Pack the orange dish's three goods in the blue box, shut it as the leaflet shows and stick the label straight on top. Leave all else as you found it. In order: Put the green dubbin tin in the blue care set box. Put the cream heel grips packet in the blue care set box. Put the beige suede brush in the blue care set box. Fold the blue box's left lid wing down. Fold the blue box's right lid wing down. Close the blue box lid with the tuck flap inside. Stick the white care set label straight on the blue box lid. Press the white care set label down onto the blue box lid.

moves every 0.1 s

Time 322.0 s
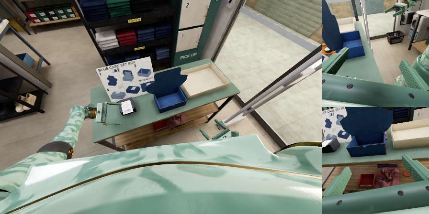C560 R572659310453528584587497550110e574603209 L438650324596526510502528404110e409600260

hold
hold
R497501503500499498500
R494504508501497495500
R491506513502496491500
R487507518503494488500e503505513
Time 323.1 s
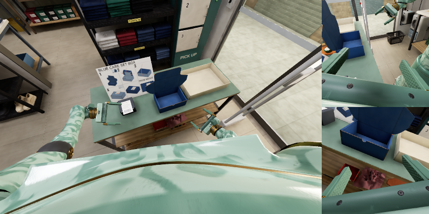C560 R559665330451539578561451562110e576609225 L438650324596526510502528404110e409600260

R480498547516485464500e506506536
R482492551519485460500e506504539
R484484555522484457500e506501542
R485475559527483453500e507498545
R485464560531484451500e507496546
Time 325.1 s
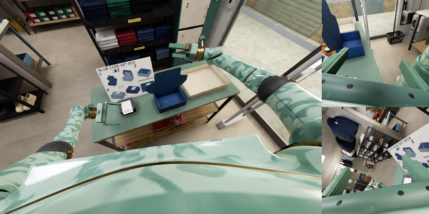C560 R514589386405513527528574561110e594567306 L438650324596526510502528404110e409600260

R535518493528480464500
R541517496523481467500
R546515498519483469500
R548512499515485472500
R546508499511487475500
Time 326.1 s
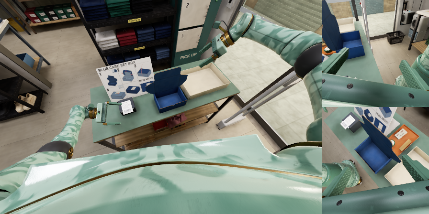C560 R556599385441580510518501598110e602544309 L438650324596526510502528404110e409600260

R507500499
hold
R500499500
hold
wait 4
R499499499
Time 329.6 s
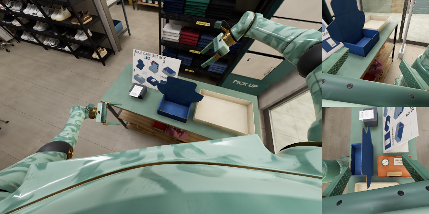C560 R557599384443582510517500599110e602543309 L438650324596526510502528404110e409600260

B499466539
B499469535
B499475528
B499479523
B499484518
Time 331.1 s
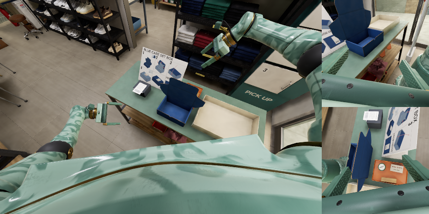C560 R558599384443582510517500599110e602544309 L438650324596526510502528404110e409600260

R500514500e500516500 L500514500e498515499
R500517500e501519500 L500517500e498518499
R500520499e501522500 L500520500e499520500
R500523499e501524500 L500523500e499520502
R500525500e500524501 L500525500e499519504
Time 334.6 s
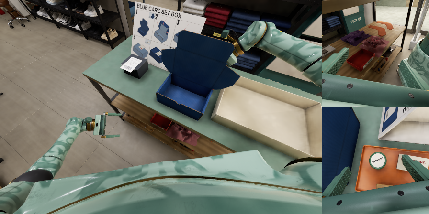C560 R560599366443582510517500599110e616548292 L441650305596526510502528404110e400601237

R500504499e502509500 L500504500e495505499
hold
hold
hold
hold
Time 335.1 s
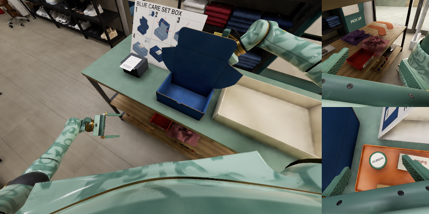C560 R560598365443582510517500599110e616549292 L441649304596526510502528404110e399600236

hold
R504510501500501497478
R506520502499503495465
R503523502500502499500
R500520501501500503500
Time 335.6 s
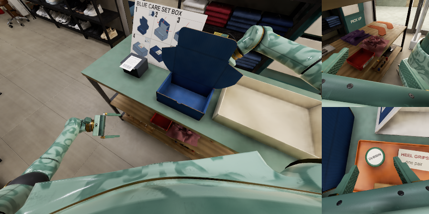C560 R561605366446584511519500598075e615551292 L441649304596526510502528404110e399600236

R500512500501499503500
R500504500
hold
hold
R494506500
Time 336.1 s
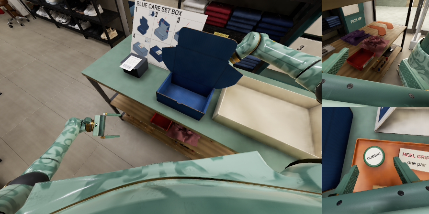C560 R561608366444582511518500598075e615553292 L441649304596526510502528404110e399600236

R488513501
R487516501
R488515501
R489515501
R490514501
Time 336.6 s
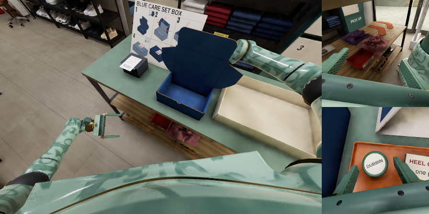C560 R555617367444582511518500598075e611557294 L441649304596526510502528404110e399600236

R495508501
hold
hold
R500499499500500500491
R500499500
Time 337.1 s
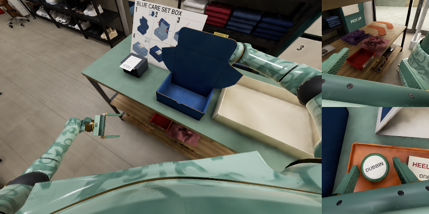C560 R553619367444582511518500598066e610558295 L441649304596526510502528404110e399600236

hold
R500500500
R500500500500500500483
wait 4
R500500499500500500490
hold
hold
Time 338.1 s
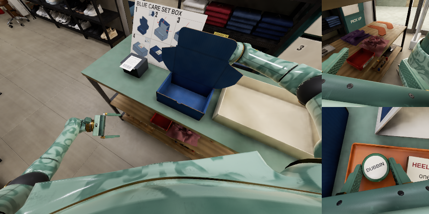C560 R553619367444582511518500598056e610558295 L441649304596526510502528404110e399600236

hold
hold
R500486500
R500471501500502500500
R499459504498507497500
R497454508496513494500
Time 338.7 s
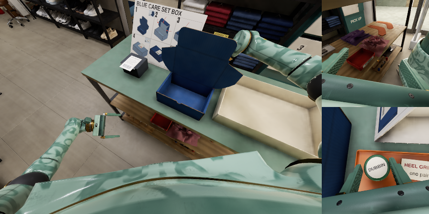C560 R553605369448584513526501597057e611553295 L441649304596526510502528404110e399600236

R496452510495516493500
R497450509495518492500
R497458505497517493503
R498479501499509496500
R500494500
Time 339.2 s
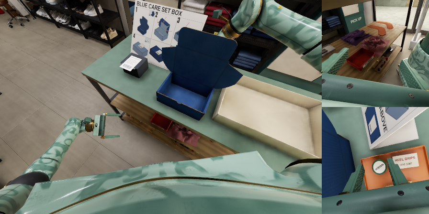C560 R552586372461590520550502587049e610542299 L441649304596526510502528404110e399600236

L500500500
hold
R500499499500500500512
R505506498500497501500
R512518496501492502514
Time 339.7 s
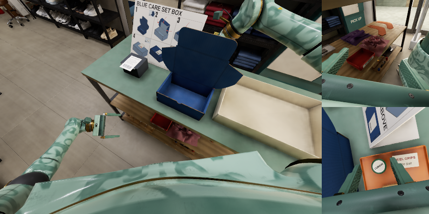C560 R554588371460590519546502589074e611542298 L441649304596526510502528404110e399600236

R518529494502488504500
R521537493503483506500
R516538493504483508500
R507534494505486508500
R501521497504491506500
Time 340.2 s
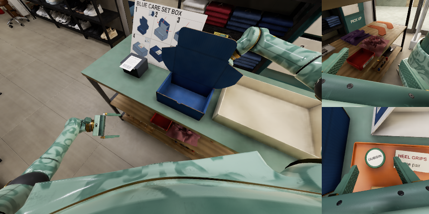C560 R561607368445583511520500598075e613551294 L441649304596526510502528404110e399600236

R499509498
hold
hold
R499501500
R493510502
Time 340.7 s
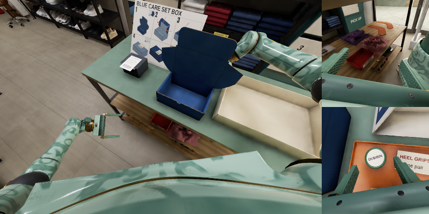C560 R560609368444582511519500598075e613553294 L441649304596526510502528404110e399600236

R487520503
R485523503
R486520502
R492511501
R497504500
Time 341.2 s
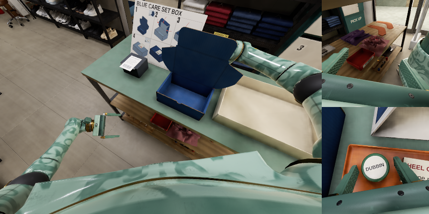C560 R554618370444582511519500598075e608558296 L441649304596526510502528404110e399600236

hold
R500499499500500500491
R501499500
hold
hold
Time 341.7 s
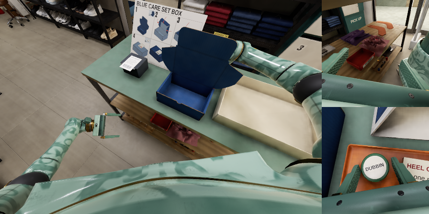C560 R554619370444582511519500598066e608558297 L441649304596526510502528404110e399600236

R500499500500500500483
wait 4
R500499499500500500490
hold
hold
R500486500
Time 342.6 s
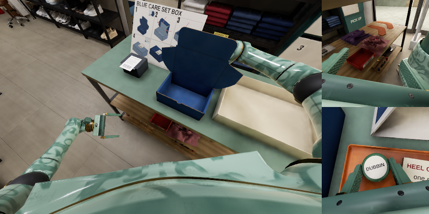C560 R554618370444582511519500598056e608558297 L441649304596526510502528404110e399600236

R500471501500501499500
R499460503498507497500
R499454504497513495500
R500451505497516493500
R500449505496518492500
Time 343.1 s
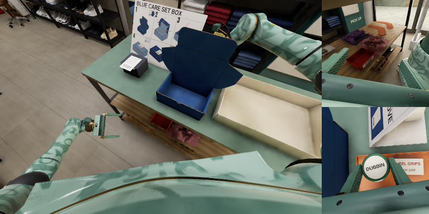C560 R554594372455587518539501592056e611547297 L441649304596526510502528404110e399600236

R500449503496521491500
R500449500497523491500
R500449497498524491500
R499449494498526491500
R499449489498528490500
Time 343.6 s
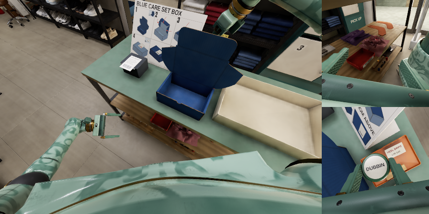C560 R554566371482594529576495564056e609531300 L441649304596526510502528404110e399600236

R498451485499529490500
R497454480501530490500
R495455476503532490500
R492459471505533491500
R488463466506533491500
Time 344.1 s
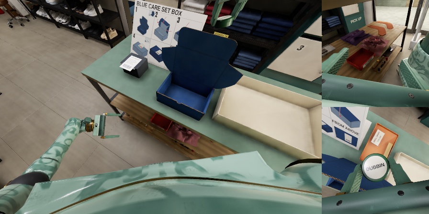C560 R551542358518592536597478509056e602512301 L441649304596526510502528404110e399600236

R484470462507531492500e474456496
R480477460509530493500e471453492
R476488459512528495500e468459492
R473502461512525497500e467469495
R475520470511519500500e471487503
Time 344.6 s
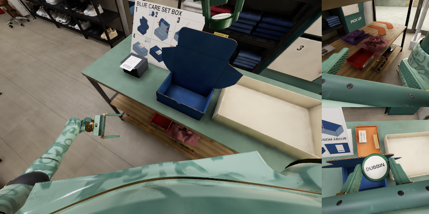C560 R539535337545581538585474454056e586490298 L441649304596526510502528404110e399600236

R477535480510512502500e478503511
R482546489508507504500e484516517
R486549498505503506500e492527520
R489550504504500506500
R492550509503498506500
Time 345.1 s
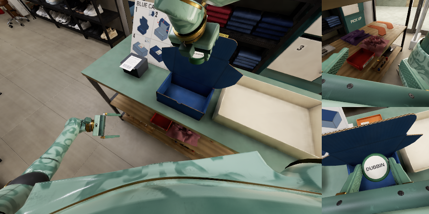C560 R531561335542579544582487444056e578500307 L441649304596526510502528404110e399600236

R493549512502497505500
R493550515502497505500e500532512
R493548517502496506500e501529509
R493546518502496506500e501525507
R495540518501496505500e500520505
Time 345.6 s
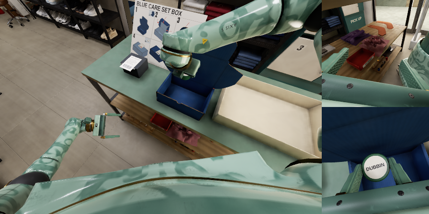C560 R527588344532581549586497448056e577517313 L441649304596526510502528404110e399601236

R496531515501496503500
R497517508
R499505503500499501500
hold
hold
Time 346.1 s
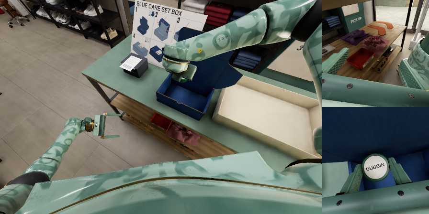C560 R526595347528582550587500451056e577522315 L441649304596526510502528404110e399600236

R499510499
R498522499
R499530499
R499533499
R499534499e490516503
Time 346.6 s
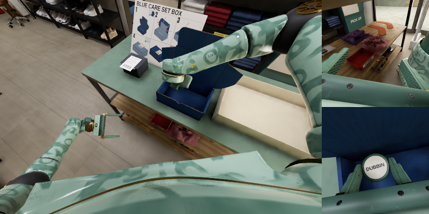C560 R525609347529582550587500451056e575530316 L441649304596526510502528404110e399600236

R500533499e491513502
R500524500e494512501
R501516499
R501507499
R500502499500500500511
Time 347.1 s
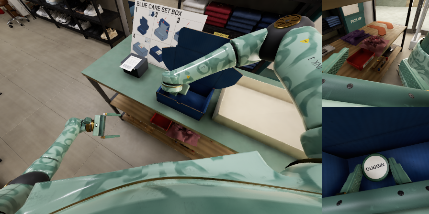C560 R526619347529582550587500451057e572536317 L441649304596526510502528404110e399600236

hold
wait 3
R500499500
hold
hold
R500483500
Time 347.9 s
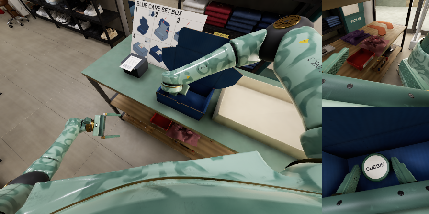C560 R526618347529582550587499451067e571536317 L441649304596526510502528404110e399600236

R500466500
R500456498
R500453496500500500503
R499450494
R498449491499500501503
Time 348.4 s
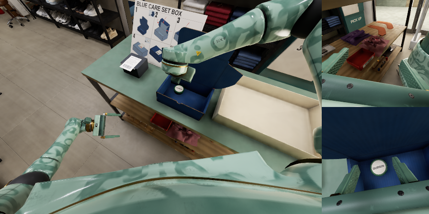C560 R525593345528582550587500451071e576521315 L441649304596526510502528404110e399600236

R497449489498499501500
R498448489498498500504
R500448490499498500500
R502449492498498501503
R505448495498497501500
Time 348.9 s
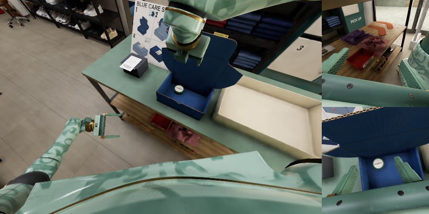C560 R525565340524584549589501455078e581504308 L441649304596526510502528404110e399600236

R508449498498496501506
R512450503497494501500
R516453508497492501506
R522460516497490501500
R527469524496488500507
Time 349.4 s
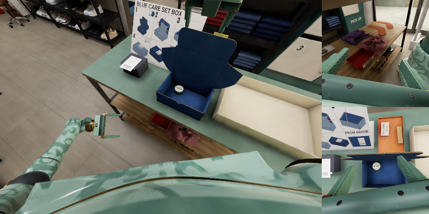C560 R534540346515587547595500469097e593495298 L441649304596526510502528404110e399600236

R531482530496485500500
R533495534496483501506
R533508535497482500500
R531518534498482500504
R527526532498482500500
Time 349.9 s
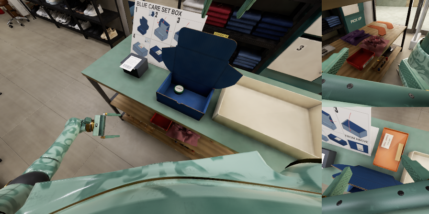C560 R551542364499591542600500502107e605503294 L441649304596526510502528404110e399600236

R525532530499481500500
R522537527499481500500
R520540524500482500500
R517543521500482500500
R515544518500481500500
